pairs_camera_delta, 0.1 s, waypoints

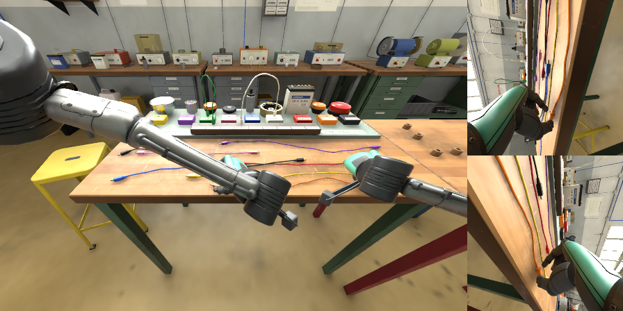R 379 71 447, 71 49 51, -4 -69 73, 10, tips 15 29 124, 15 64 126, 6 43 74, -10 40 66, -21 39 60. L -40 80 437, -67 39 63, -28 65 -70, 9, tips 15 -30 124, 15 -64 125, 6 -43 74, -10 -40 66, -21 -39 60. Base. Head 0 27. Camera 1220, 0 -77 -64

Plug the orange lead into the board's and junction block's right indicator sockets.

R: position x=+0 y=+6 z=+4 rotation rx=-0.1 ry=+0.0 rz=+0.4 grip=-7 thumb thumb_x=+0 thumb_y=+5 thumb_z=+0 index index_x=+0 index_y=-6 index_z=+0 middle middle_x=+0 middle_y=+0 middle_z=-1 ring ring_x=+0 ring_y=+0 ring_z=+0 little little_x=-1 little_y=+0 little_z=+0 | L: position x=+0 y=+5 z=+5 rotation rx=+0.5 ry=+0.5 rz=+0.1 grip=-7 thumb thumb_x=+0 thumb_y=-5 thumb_z=+0 index index_x=+0 index_y=+4 index_z=+0 middle middle_x=+0 middle_y=+0 middle_z=+0 ring ring_x=+0 ring_y=+0 ring_z=+0 little little_x=+0 little_y=+0 little_z=+0 | base forward=+0 left=+1 turn_left=+0.0
